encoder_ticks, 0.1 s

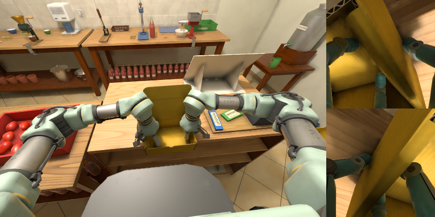R joints 75 40 -90 118 -139 106 136, 418 -161 866, 1 -1 -100, 1 100 -1, 6, tips 0 -22 143, 6 -3 145, -3 -3 144. L joints 69 21 -81 113 -144 111 145, 409 17 878, 1 -12 -99, -4 99 -12, 67, tips 0 42 147, 35 -21 146, -36 -21 147. Torso joints 381. Base. Camera 103 -7 1415, 68 -7 -73, -9 -100 0
2896,2498,1029,3389,464,3254,3592,6,0,-22,143,6,-3,145,-3,-3,144,2835,2289,1122,3331,406,3311,3697,67,0,42,147,35,-21,146,-36,-21,147,381,0,0,2048

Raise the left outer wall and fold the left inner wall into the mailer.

2883,2500,1027,3383,461,3242,3591,32,0,0,131,-30,-18,110,32,-18,110,2840,2282,1114,3321,408,3317,3694,49,0,41,146,32,-18,146,-32,-18,147,380,0,0,2048
